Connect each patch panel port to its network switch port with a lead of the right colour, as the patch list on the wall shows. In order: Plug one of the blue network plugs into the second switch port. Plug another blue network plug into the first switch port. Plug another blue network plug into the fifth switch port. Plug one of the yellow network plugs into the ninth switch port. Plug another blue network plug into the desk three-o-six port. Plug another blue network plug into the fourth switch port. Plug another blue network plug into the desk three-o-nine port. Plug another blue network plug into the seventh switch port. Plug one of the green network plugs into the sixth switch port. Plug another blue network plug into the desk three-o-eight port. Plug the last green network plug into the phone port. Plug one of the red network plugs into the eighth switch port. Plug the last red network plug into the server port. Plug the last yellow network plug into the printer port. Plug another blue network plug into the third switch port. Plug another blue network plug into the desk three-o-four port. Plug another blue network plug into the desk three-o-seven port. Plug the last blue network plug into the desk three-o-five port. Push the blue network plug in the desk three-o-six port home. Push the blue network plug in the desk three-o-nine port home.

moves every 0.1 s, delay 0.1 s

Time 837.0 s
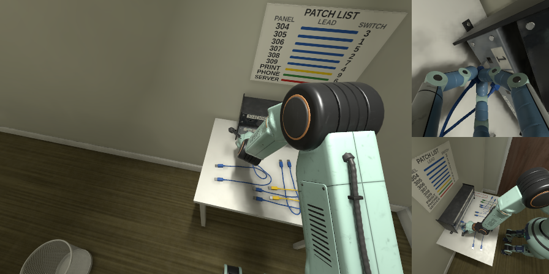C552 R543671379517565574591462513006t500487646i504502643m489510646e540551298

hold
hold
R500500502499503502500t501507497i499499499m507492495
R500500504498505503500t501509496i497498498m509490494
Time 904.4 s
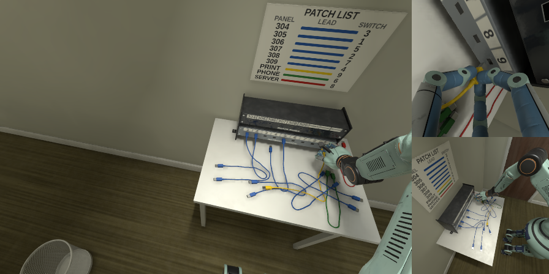C552 R629672361516565574592462513005t500486646i503501640m488506646e592553285

Rt498516491
Rt498516491
Rt498516491
Rt498516491
Rt498516491i499499499
Rt498516491
Rt498516491
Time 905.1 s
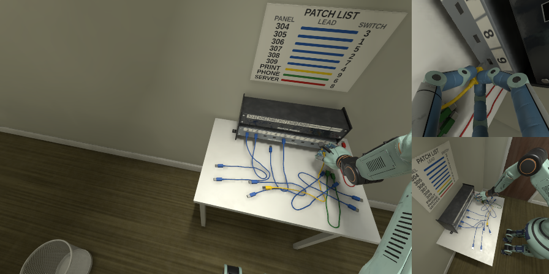C552 R629672361516565574592462513005t500486646i503501640m488506646e592553285

Rt498516491
Rt498516491
Rt498516491
Rt498516491
Rt498516491
Rt498516491
Rt498516491
Rt498516491
Rt498516491
Rt498516491
Rt498516491
Rt498516491
Rt498516491
Rt498516491
Rt498516491
Rt498516491
Rt498516491
Rt498516491
Rt498516491
Rt498516491
Rt498516491
Rt498516491
Rt498516491
Rt498516491
Rt498516491
Rt498516491
Rt498516491
Rt498516492
Rt498516492
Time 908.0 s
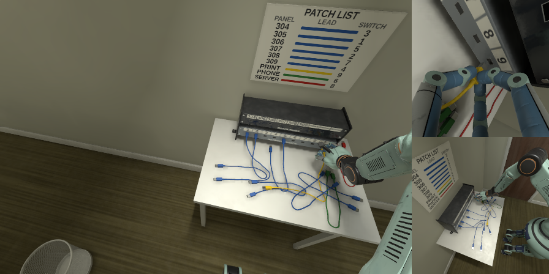C552 R629672361516565574592462513005t500486646i503501640m488506646e592553285

Rt498516491
Rt498517490m516482486
Rt498517490
Rt498516491m516482487
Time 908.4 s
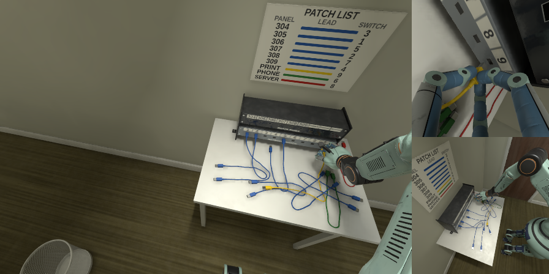C552 R629672361516565574592462513005t500486646i503501640m488507646e592553285

Rt498516491m515482487
Rt498516491
Rt498516491
Rt498516491
Rt498516491
Rt498516491
Rt498516491
Rt498516491
Rt498516491
Rt498516491
Rt498516492
Rt498516492i499500500
Rt498516491
Rt498517491m516482487
